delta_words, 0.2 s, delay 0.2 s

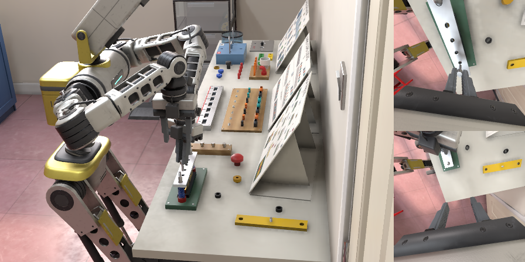R -89 696 1356, 0 100 0, 99 0 -16, 51. L -90 847 1503, -11 98 -14, 77 0 -64, 13. Base. Camera 986, -2 45 89, 100 5 0

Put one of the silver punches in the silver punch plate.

R right 0 L down 5 tipaway 0 close 13 B500500500
